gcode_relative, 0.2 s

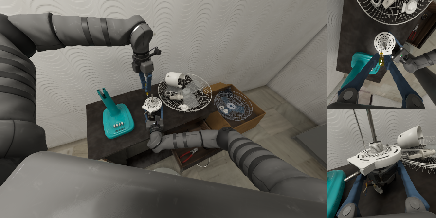R 508 148 344, 95 29 -11, 29 -96 -2, 92. L 499 169 538, -1 2 -100, -68 -74 0, 13. Camera 92 11 942, 57 9 -81, 16 -99 0

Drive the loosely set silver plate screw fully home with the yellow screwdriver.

T1 G91 G1 X0.0 Y0.0 Z0.0 A0.0 B0.0 C0.0 S82.5
T2 G91 G1 X0.1 Y0.2 Z-0.1 A0.1 B-0.2 C18.3 S0.0
